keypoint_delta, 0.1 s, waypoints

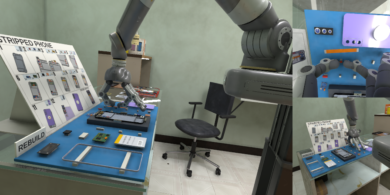R -113 220 785, 0 100 0, 99 0 -11, 10, tips 0 -17 158, 30 122 160, 0 16 160, -30 125 157. Base. Camera 240, 2 21 98, 100 -10 0

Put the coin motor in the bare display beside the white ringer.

R500500500511499498491499501t500505500i500504497m500495500r500500499 B500500500
